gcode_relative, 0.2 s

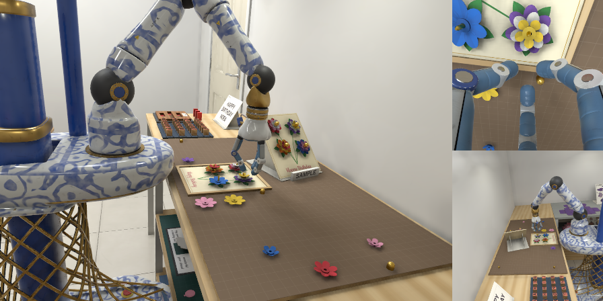R 433 -120 74, -1 0 -100, 93 -36 -1, 24, tips 0 -20 146, 17 10 146, -18 10 147. Base. Camera 108 -894 402, 29 90 -32, 96 -28 7

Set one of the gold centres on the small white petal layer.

G91 G1 X13.8 Y-20.1 Z-3.6 A-0.2 B-0.1 C-5.2 S24.5
